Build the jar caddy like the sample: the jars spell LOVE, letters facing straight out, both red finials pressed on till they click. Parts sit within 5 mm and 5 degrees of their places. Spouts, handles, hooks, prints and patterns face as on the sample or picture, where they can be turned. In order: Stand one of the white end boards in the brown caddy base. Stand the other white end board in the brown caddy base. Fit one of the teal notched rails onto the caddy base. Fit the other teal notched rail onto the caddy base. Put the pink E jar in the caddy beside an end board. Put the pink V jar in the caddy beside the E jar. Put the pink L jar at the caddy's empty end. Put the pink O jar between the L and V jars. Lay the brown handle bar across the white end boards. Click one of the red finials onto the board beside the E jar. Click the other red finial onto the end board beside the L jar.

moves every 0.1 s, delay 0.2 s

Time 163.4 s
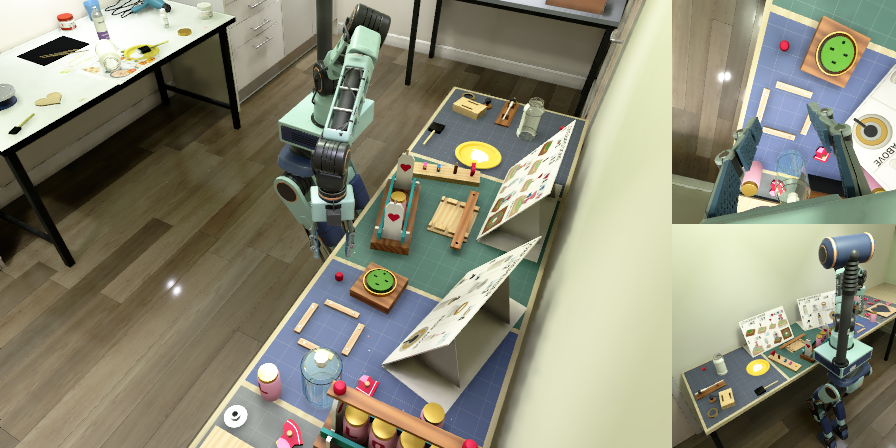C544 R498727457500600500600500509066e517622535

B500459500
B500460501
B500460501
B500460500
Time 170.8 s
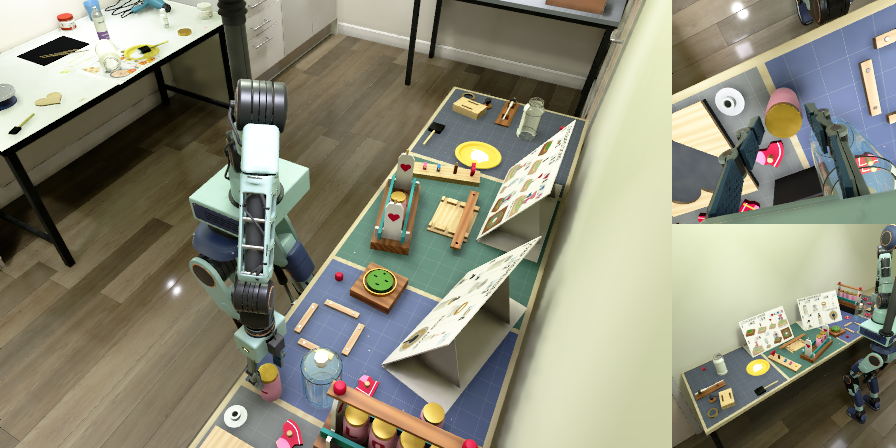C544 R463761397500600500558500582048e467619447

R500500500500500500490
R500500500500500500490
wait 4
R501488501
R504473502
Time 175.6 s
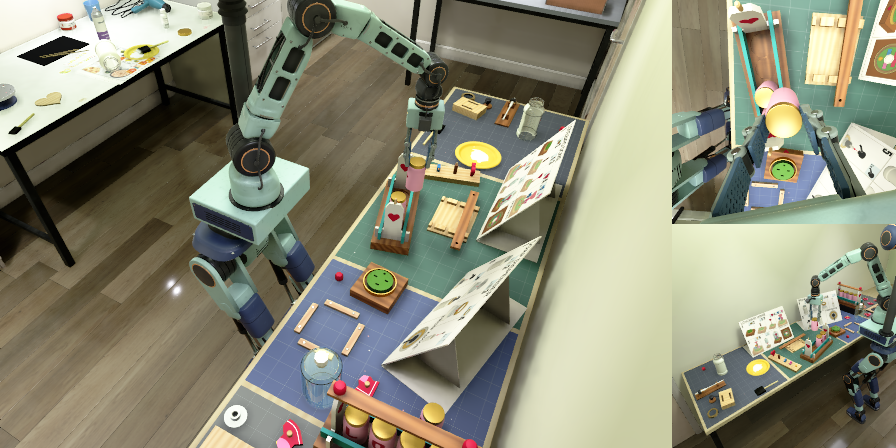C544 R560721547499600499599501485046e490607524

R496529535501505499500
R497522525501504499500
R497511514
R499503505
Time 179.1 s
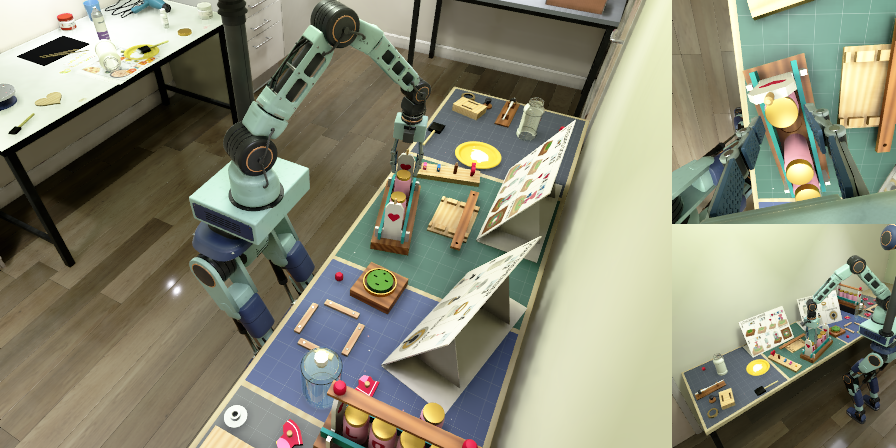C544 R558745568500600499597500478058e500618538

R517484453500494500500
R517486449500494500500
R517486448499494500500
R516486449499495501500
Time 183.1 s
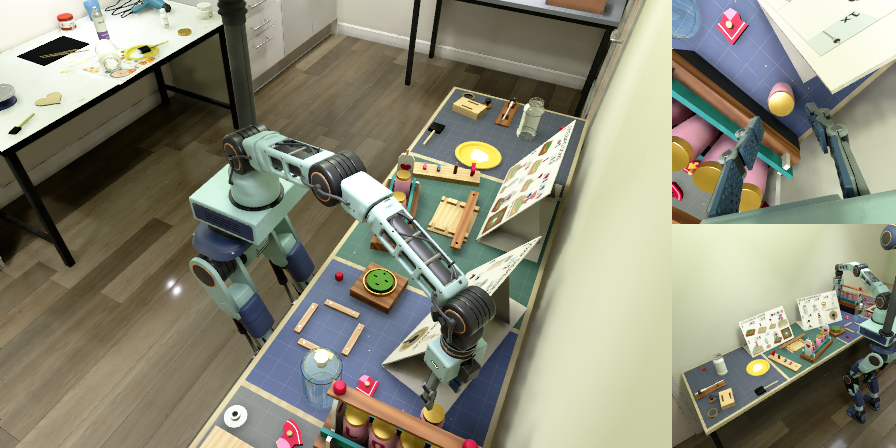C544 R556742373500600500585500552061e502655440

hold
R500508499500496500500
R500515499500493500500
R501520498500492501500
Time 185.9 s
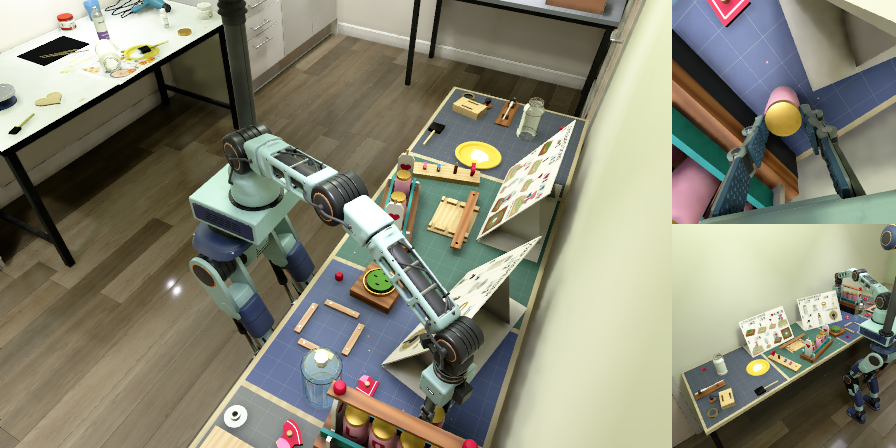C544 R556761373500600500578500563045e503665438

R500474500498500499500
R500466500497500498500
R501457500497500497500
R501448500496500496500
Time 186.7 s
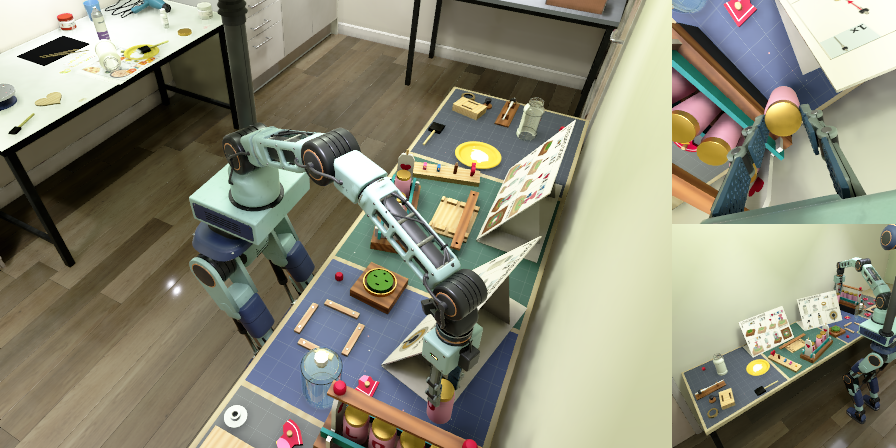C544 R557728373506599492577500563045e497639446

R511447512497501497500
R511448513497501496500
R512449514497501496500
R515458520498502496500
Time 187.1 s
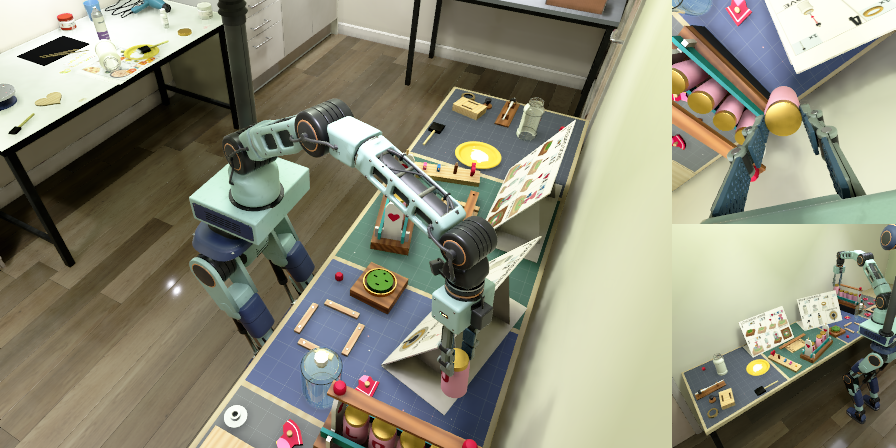C544 R561704377511599487578500562045e495629453

R518471526500503497500
R522485537503504500500
R524493546505504502500
R521499552507504504500
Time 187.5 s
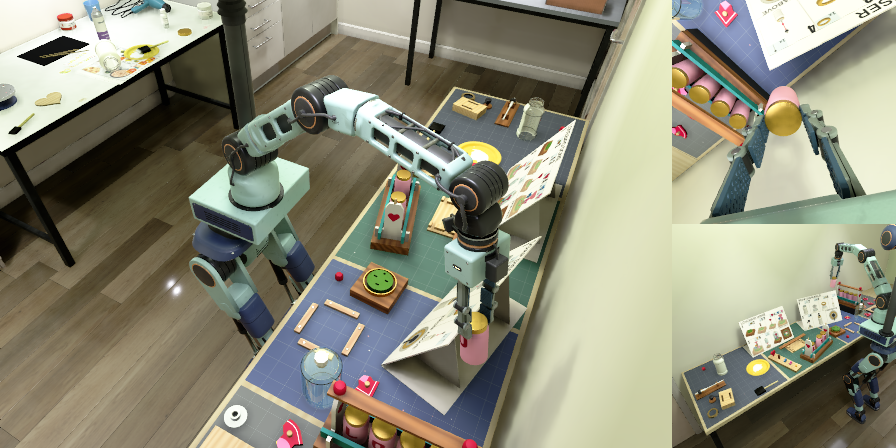C544 R567688387515598485580497559045e496624461

R513500553507505506500
R506500554507506507500
R501500557507505507500
R498503557506505505500
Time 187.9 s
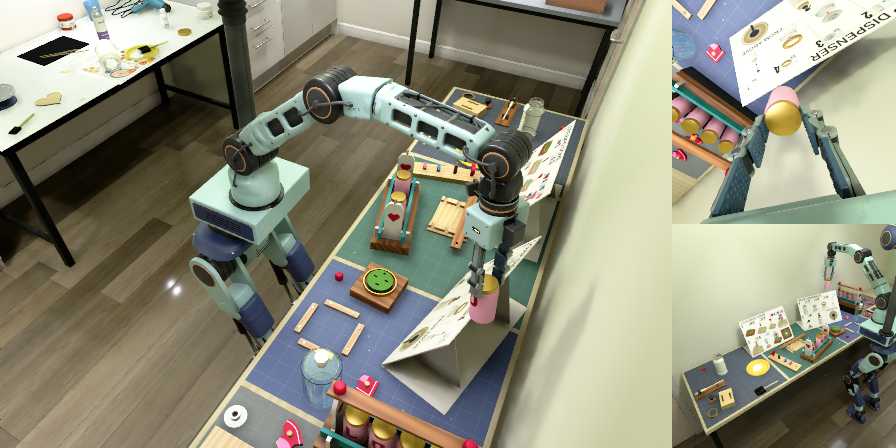C544 R575687410507600493585498553045e501622469

R497507555504506503500
R497510553502506502500
R496513555501505501500
R496513553500505500500
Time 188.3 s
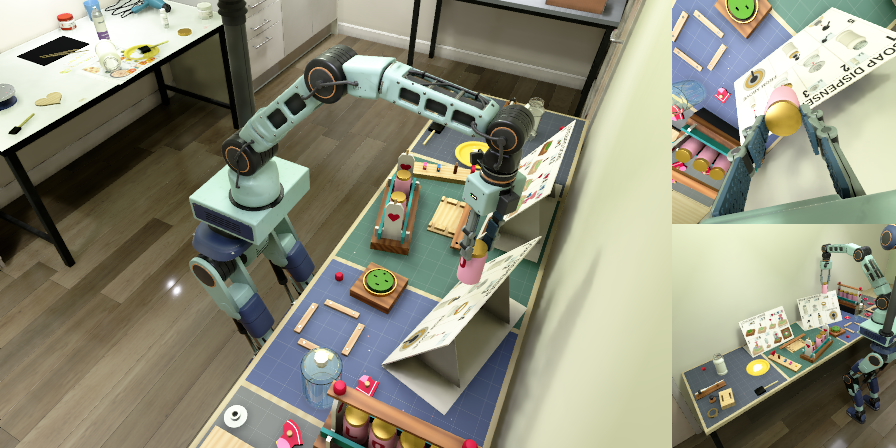C544 R575690434500600500589500545045e498615480

R495513553501505500500
R494514554501505500500
R494514553501505500500
R493513554500506500500
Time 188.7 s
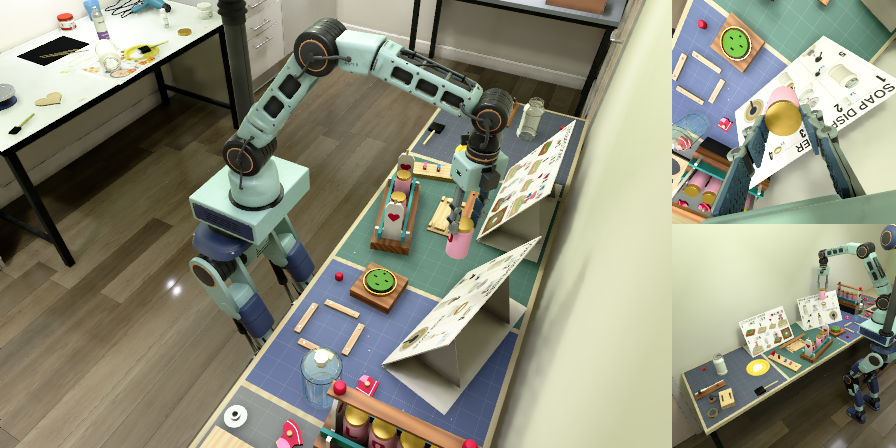C544 R573696458500600500592500538045e492608491

R493513553500505500500
R492514555501505500500
R492513553501505501500
R491513554501505501500
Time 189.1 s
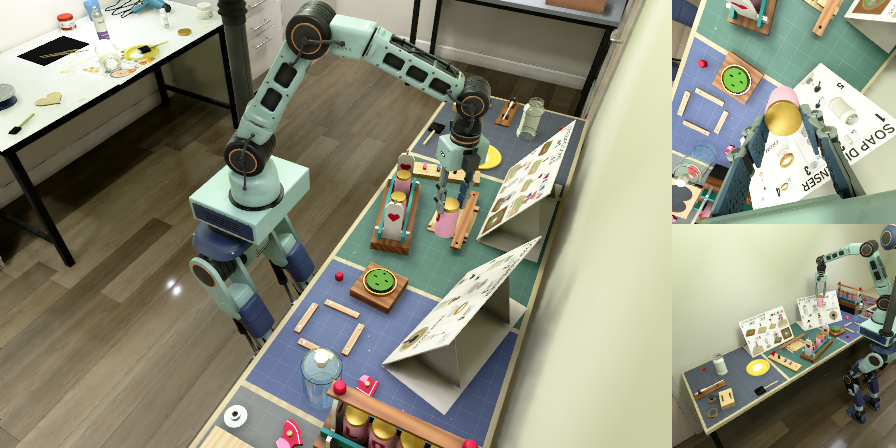C544 R570702481500600499595500531045e488604499

R491514553501506500500
R490513552500506500500
R489513553500505500500
R489513552501505500500
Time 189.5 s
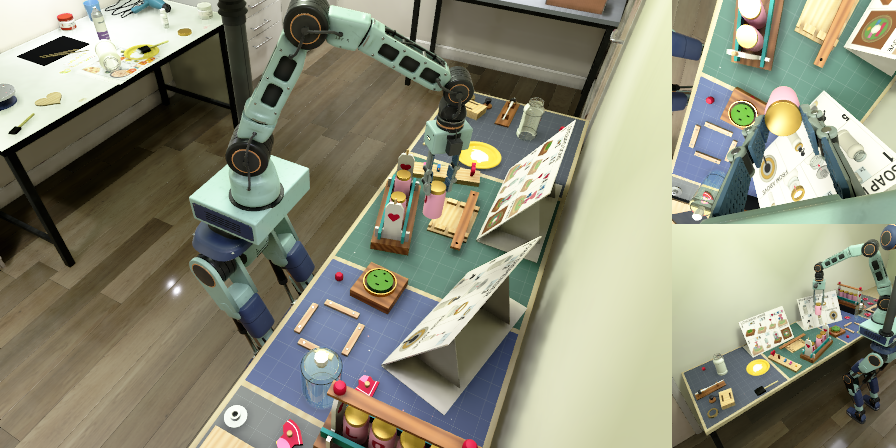C544 R566709505500600499598500522045e486603506

R487514553501505500500
R487514553500505500500
R487514553500505500500
R487513552501505500500
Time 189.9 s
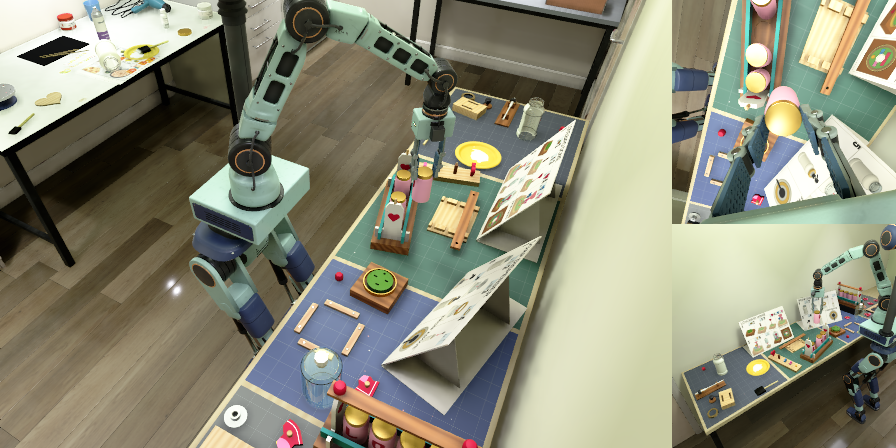C544 R561715528500600499599500515045e486603513

R486513550501505500500
R487511543501504500500
R490508534501503500500
R495504518
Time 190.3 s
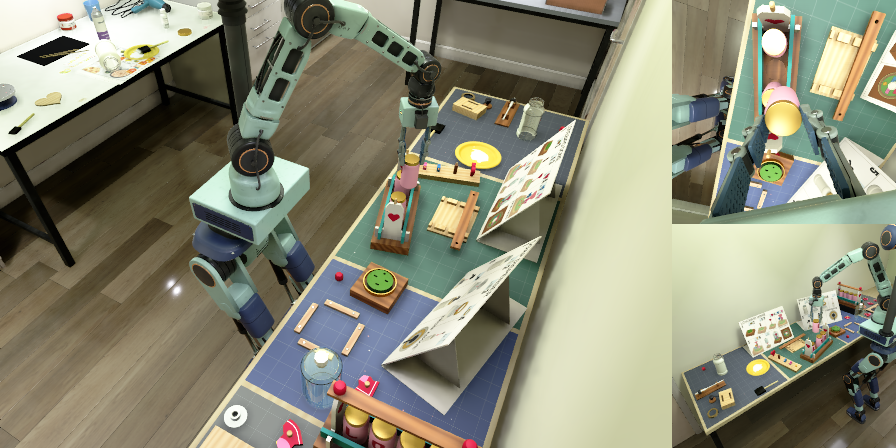C544 R555721550500600499600500507045e487605521

hold
R500500500
hold
R500501500
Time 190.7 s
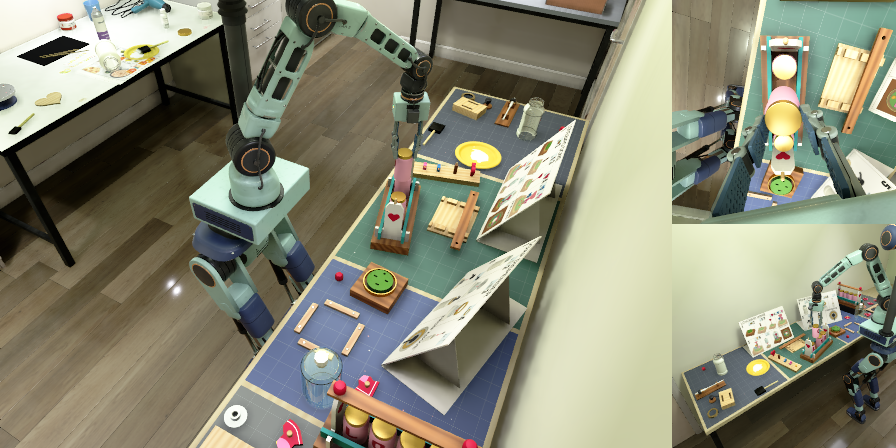C544 R553722557500600500600500505045e488605523

R500510499499501500500
R500522499
R501532500499500500500
R501538500
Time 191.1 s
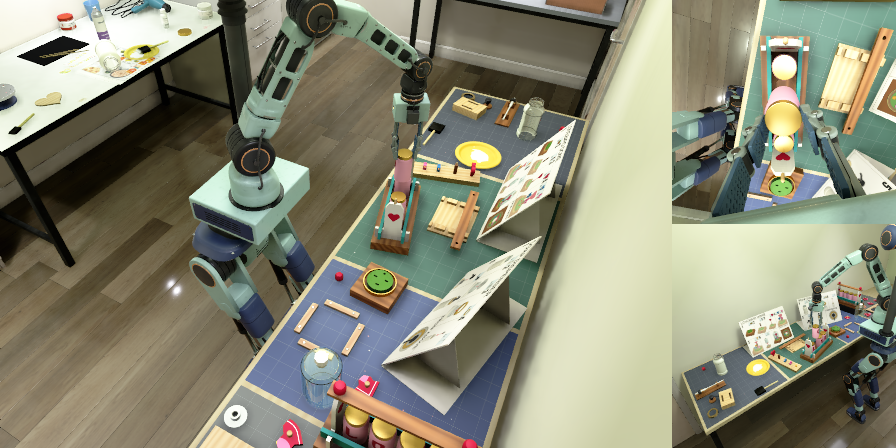C544 R553725556500600499600500504045e490607524

R500543500e522516507
R499545500e524518507
R500537500
R500525500
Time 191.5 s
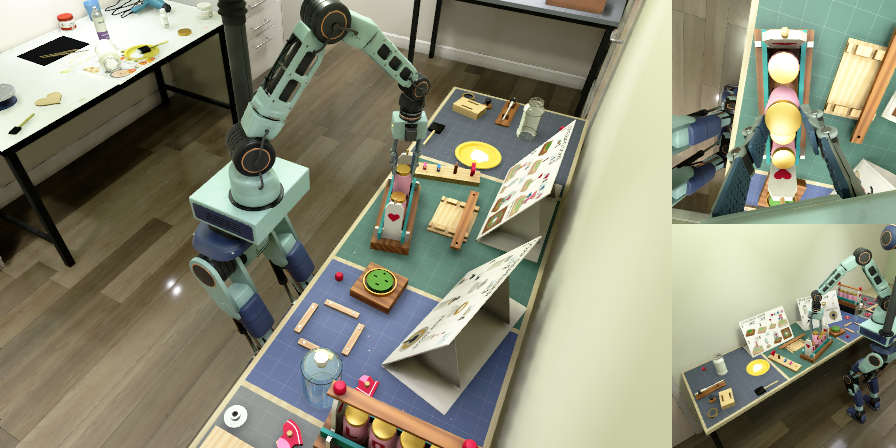C544 R553743557500600498600501504045e499614527

R500517499
R500511499
R500506500
hold
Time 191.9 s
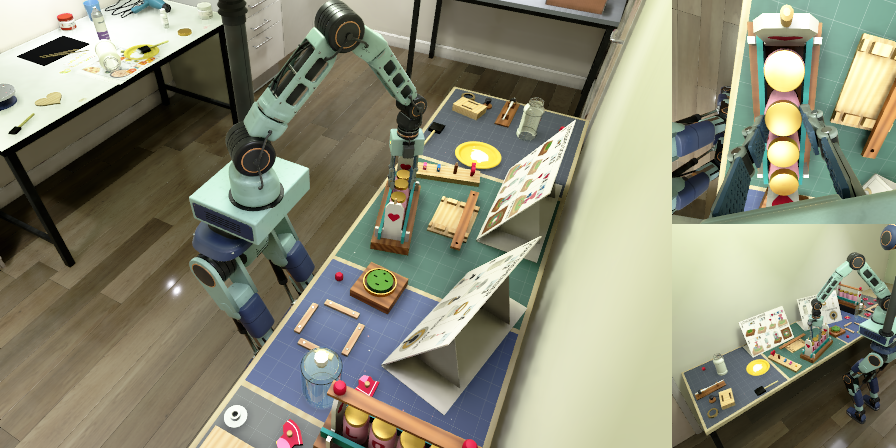C544 R553754556500600499600500504045e504618529

hold
R500500500
hold
hold
hold
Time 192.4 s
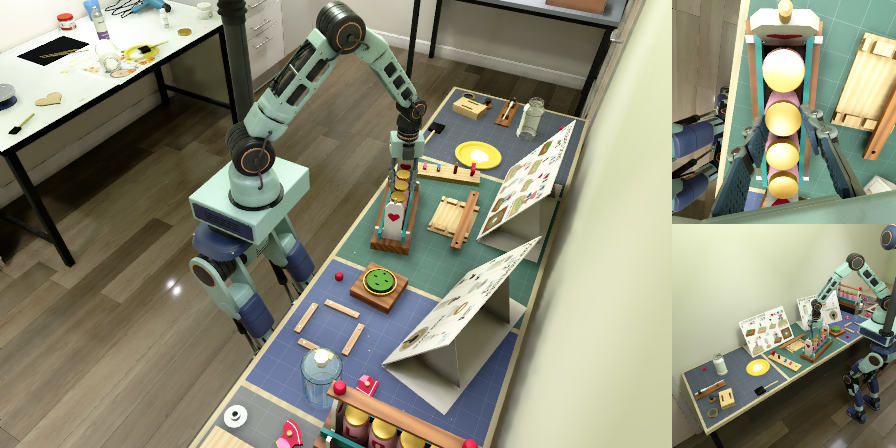C544 R553754556500600499600500504045e504618529

R500500500500500500512
hold
hold
hold
hold
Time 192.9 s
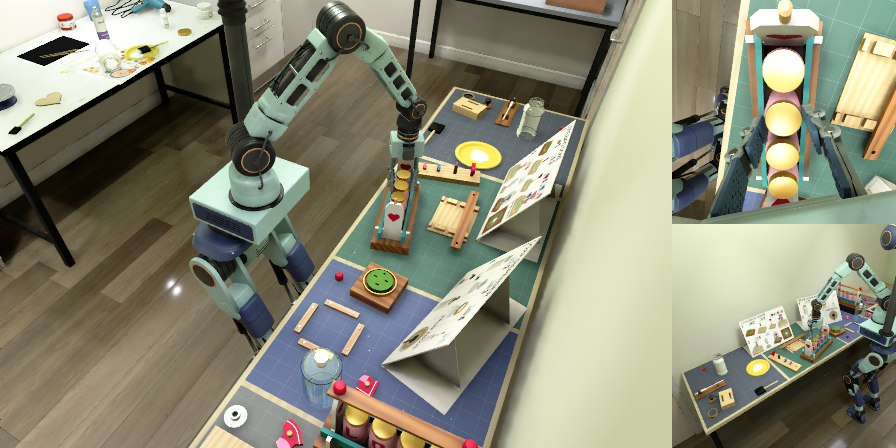C544 R553754556500600499600500504058e504618529

hold
R502488500
R505477500500501500500
R516477500500504500500
R528486499500506500488
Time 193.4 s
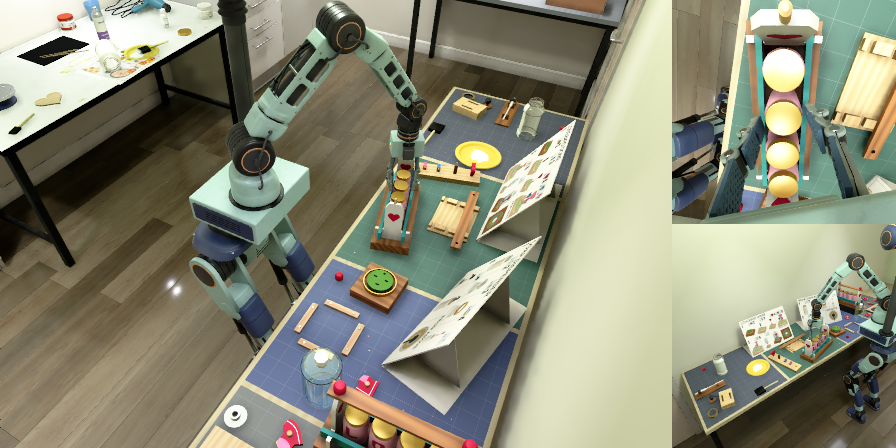C544 R554750556500600499600500504058e502615528

R541495498500509500500
R549501497501511500500
R552507497501511500500
R553512496501511500500
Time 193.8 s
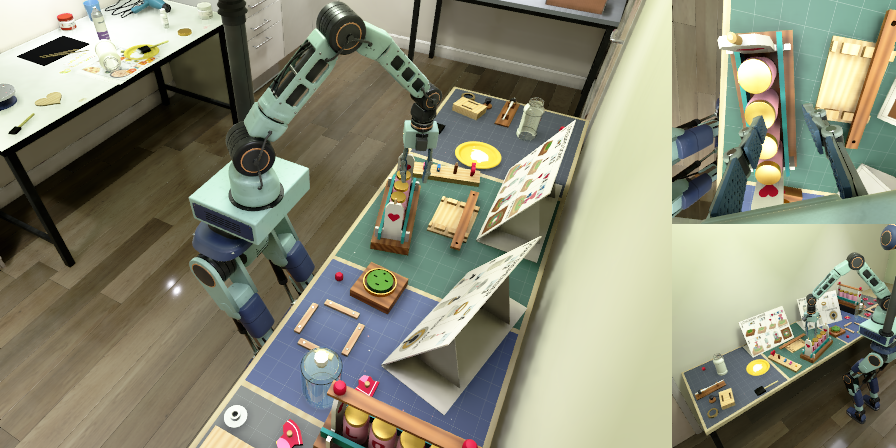C544 R568745556500600499600500493046e508621528

R552514497501511500500
R552514497501511499500
R552514497500511499500
R550514498500511499500
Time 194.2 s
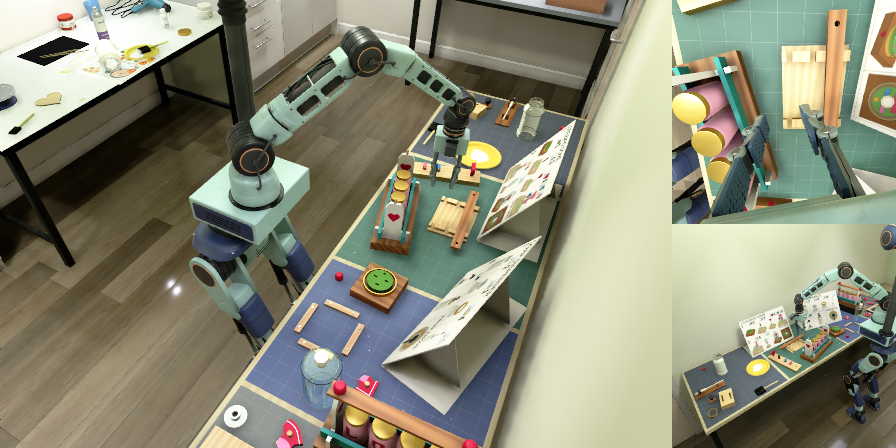C544 R591750554498600500597502476046e522639530

R544513498501509498500
R534509498501507498500
R519504500
R507501501500501499500
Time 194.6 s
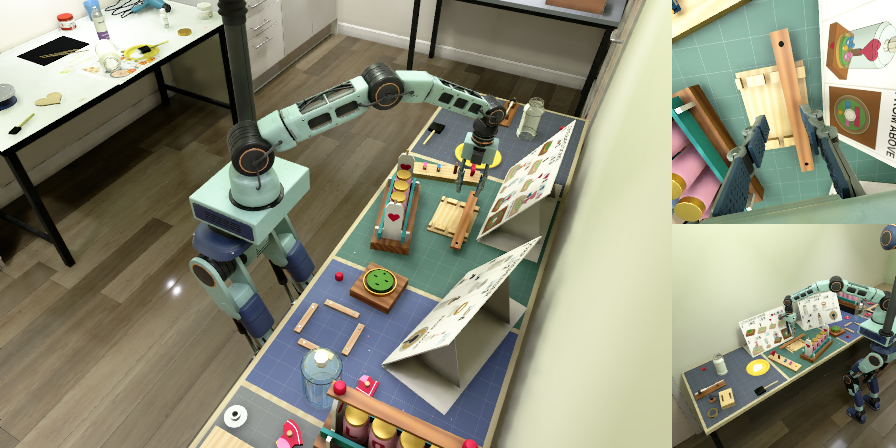C544 R611756553498600501593502462046e532662530

hold
hold
hold
hold
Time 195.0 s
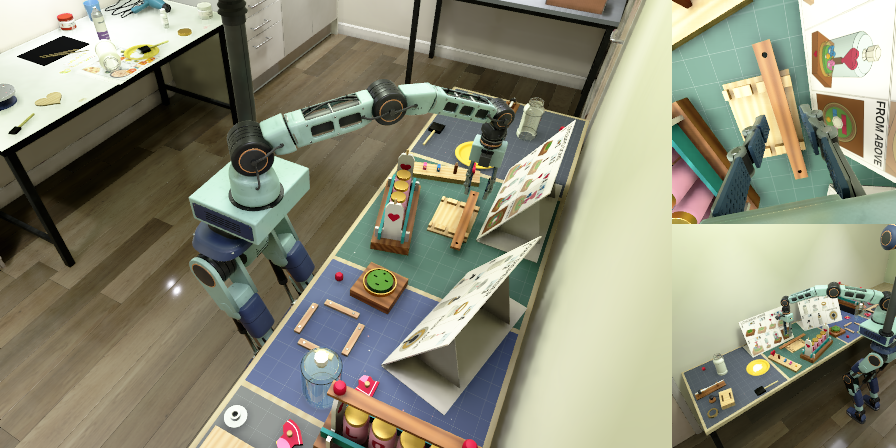C544 R614757553499600501592501460046e533665530

R494509492
R488519482500500499500
R484527475
R484530476499500499500
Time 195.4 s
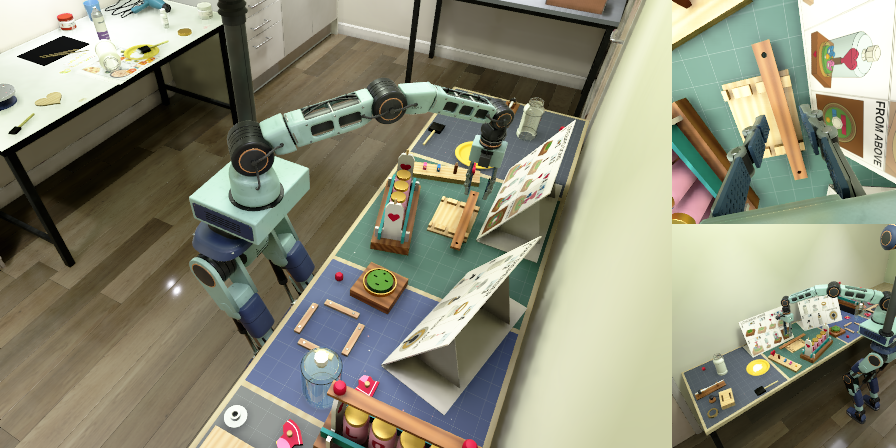C544 R611761549500600501592501460046e532660529

R488531482
R494526491
R497522495
R499517498
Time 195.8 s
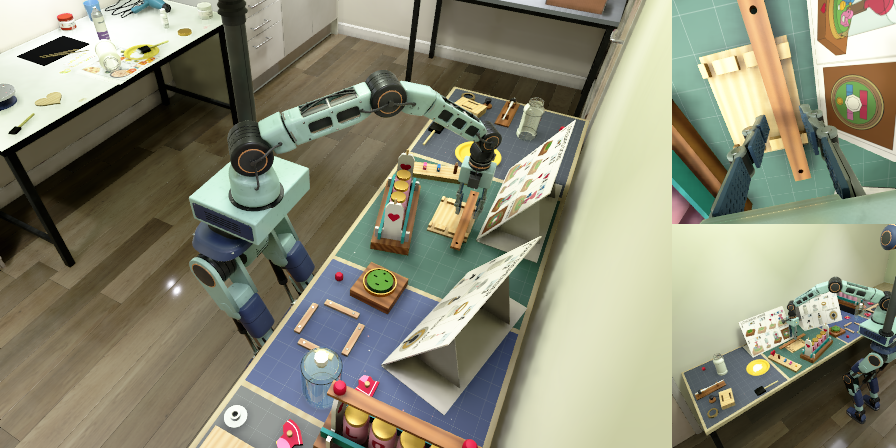C544 R606772542501600500592499460046e532659526

R500510500
R500503500
R500500500
hold
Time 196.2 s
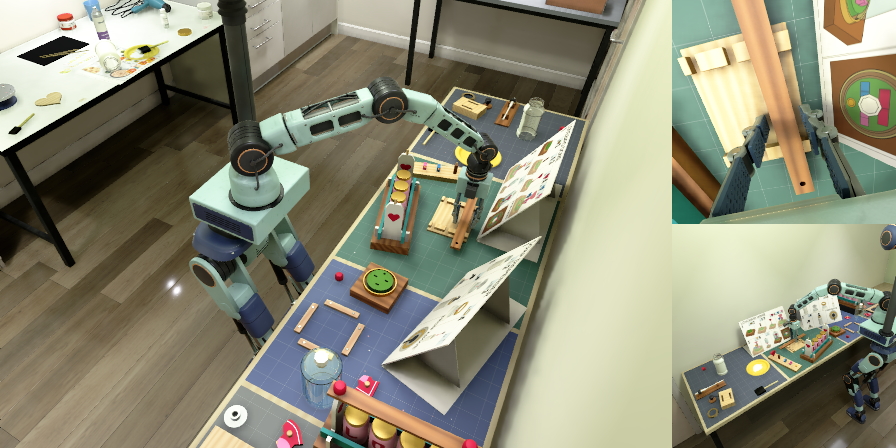C544 R606778541500600500592500460046e533662526

R500500500500500500460
R500500500500500500460
R500500500500500500460
R500500500500500500468
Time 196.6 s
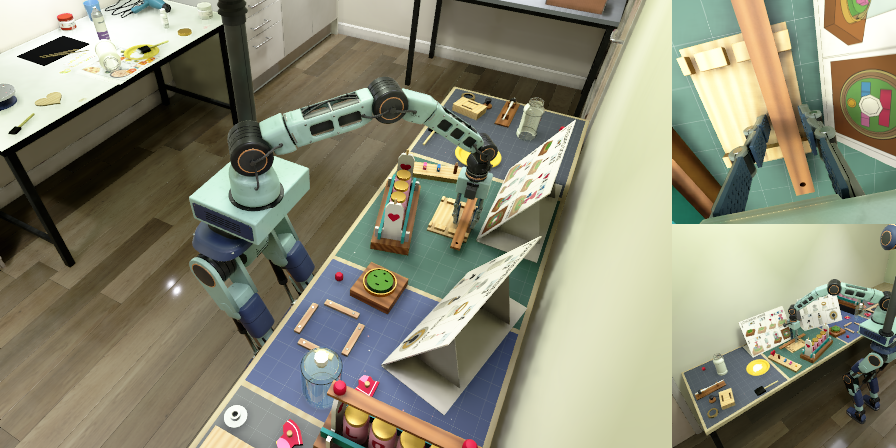C544 R606778541500600500592500460032e533662526

hold
hold
hold
hold
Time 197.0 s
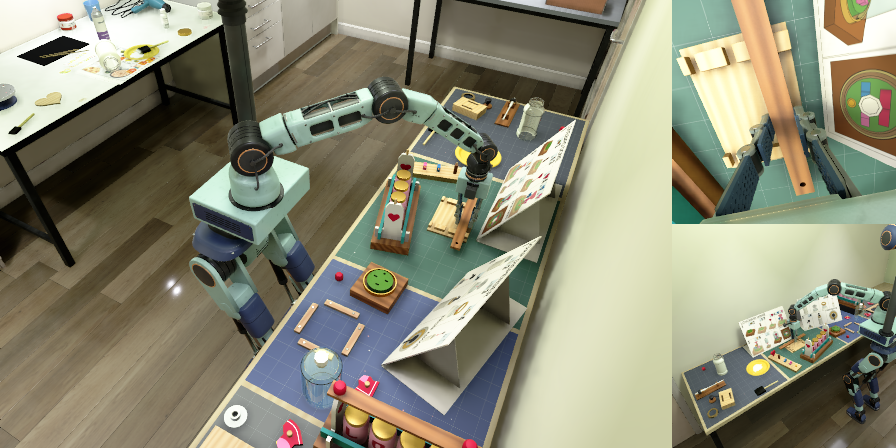C544 R606778541500600500592499460028e533661526

R497487501
R493474502500499500500e493475496
R483464504500498500500
R471463505500497500500
R464462508500496501500
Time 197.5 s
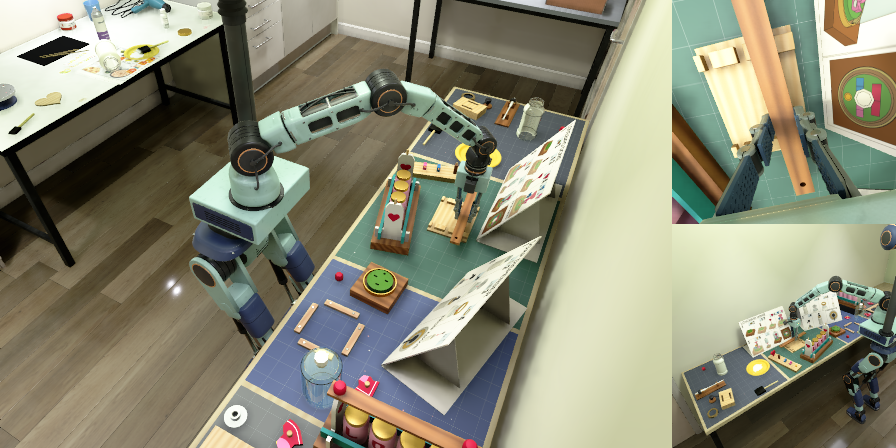C544 R602769542501600500592499462028e530651525

R460462509500496501500
R459463509500496501500
R460464509500496501500
R460464509500496502500
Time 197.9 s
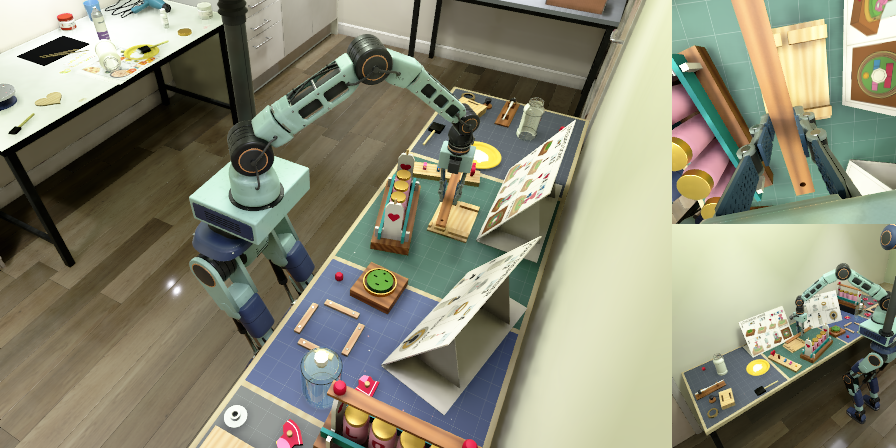C544 R585752546502600500594498467028e517630526

R459463510500496502500
R459463510500496501500
R461465509500496501500
R466469508500497501500
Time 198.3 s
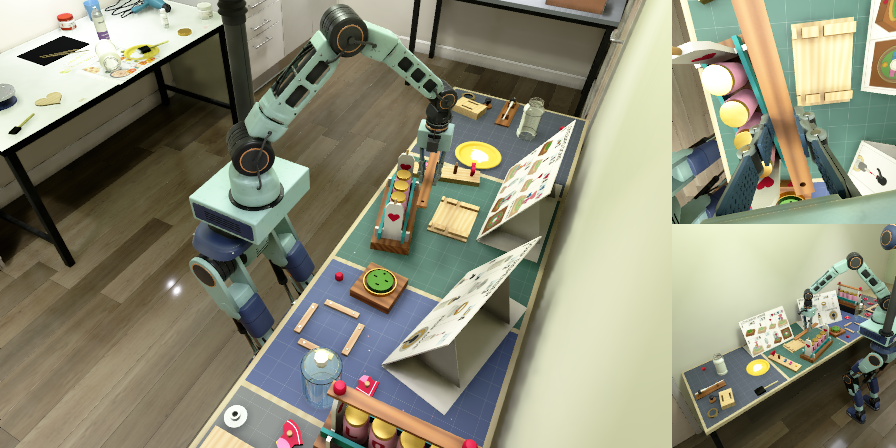C544 R568737549501600501596499473028e501614525

R475477505500498501500
R487488503
R496496501
hold
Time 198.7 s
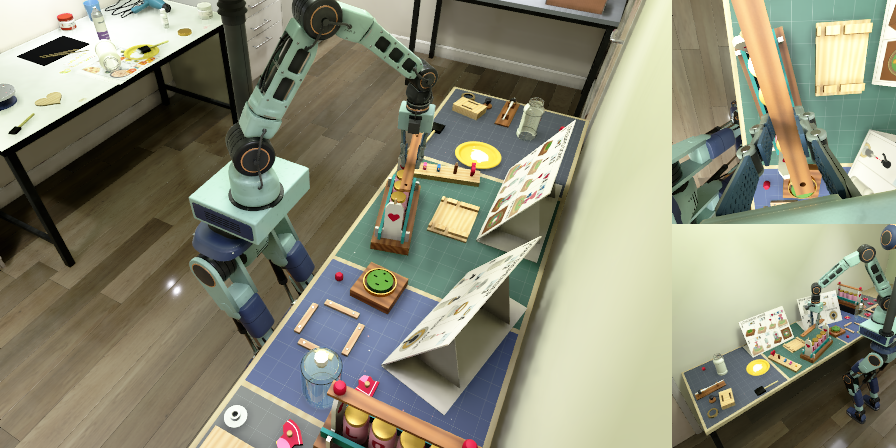C544 R556726552501600501597499476028e490606523

hold
R495507494499500501500
R489513488
R487515486
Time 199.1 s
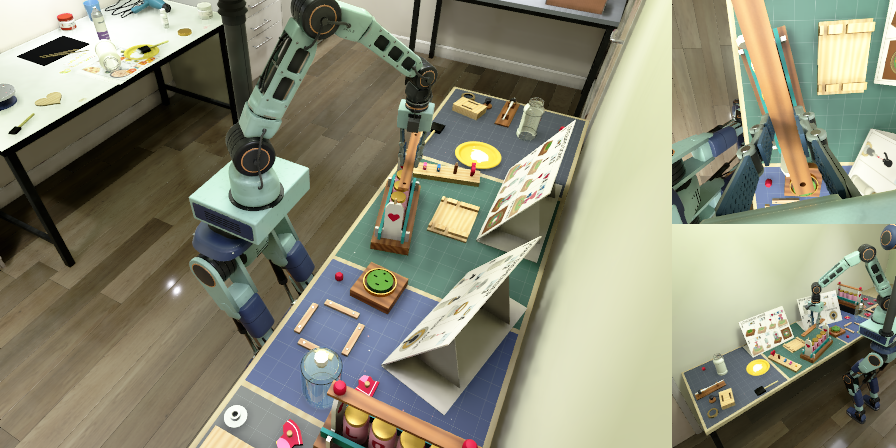C544 R556727551500600500597500476028e490607523

R488512487
R493507493
hold
hold
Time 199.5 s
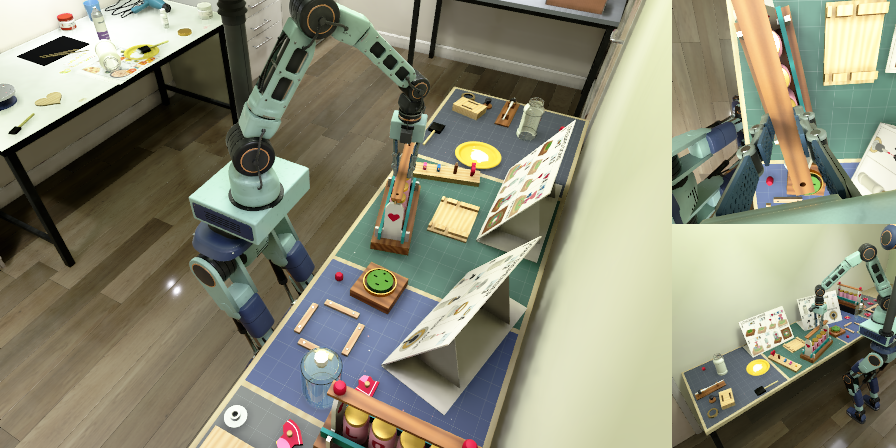C544 R551733546500600500597500476028e489606522

R500500500
hold
R499501499500499500500
hold
R499502500
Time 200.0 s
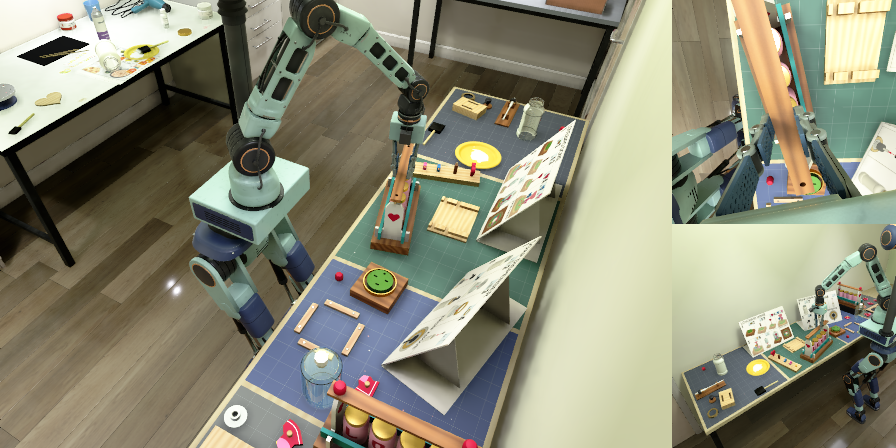C544 R551733546500600500597500477028e489606522

R500503500
R500505500
R500505500
R499505500499500500500
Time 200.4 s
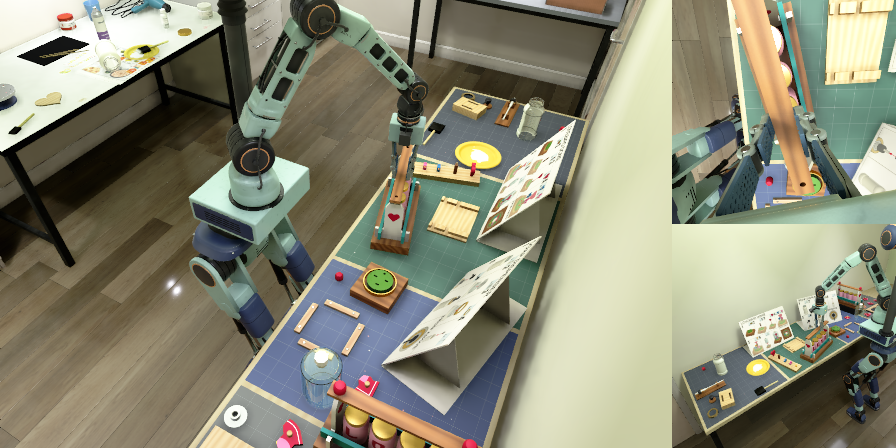C544 R551734546500600500597500477028e490606522

R499505500
R500505500
R500505500
R500505500
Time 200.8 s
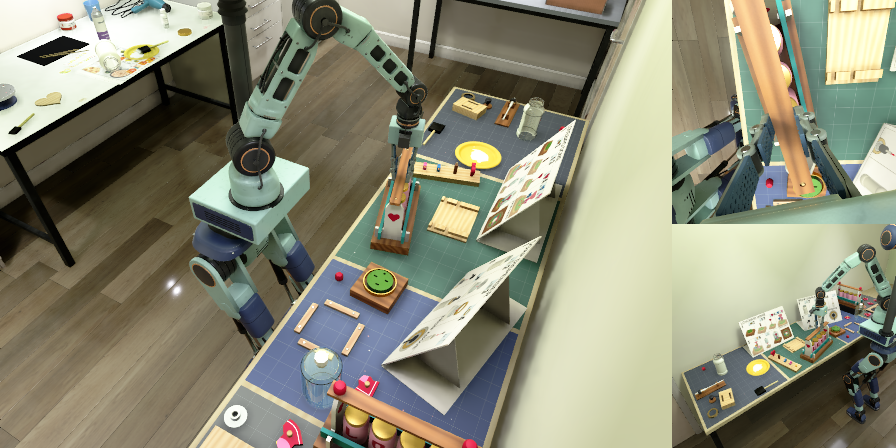C544 R550736546500600499597500476028e491607523

R500505500
R500505500
R500505500
hold
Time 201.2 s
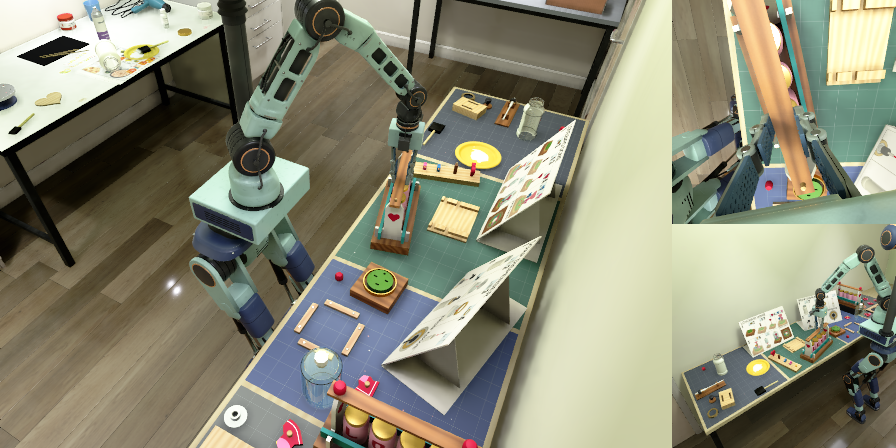C544 R551738546500600499597500477028e492608523

hold
R499503500
R499502500500500500515
hold
R500501500
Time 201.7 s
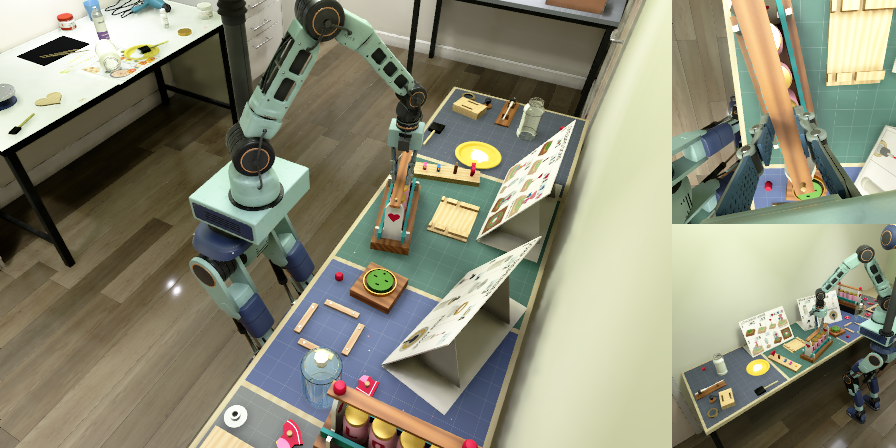C544 R550738546500600499597499477030e492608523

hold
hold
hold
R499487499
R497475496499501501500
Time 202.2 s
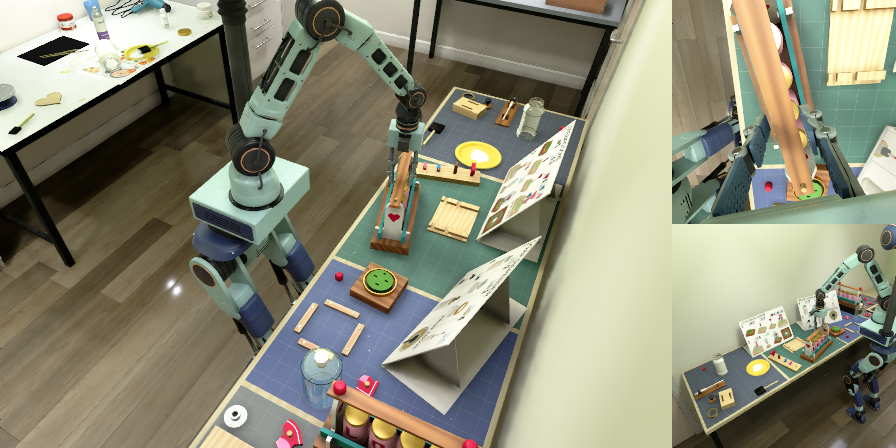C544 R550739546500600499597500477044e492608523

R491473489498505501500
R485480481498508501500
R477487471497511501500
R471492464495514502494
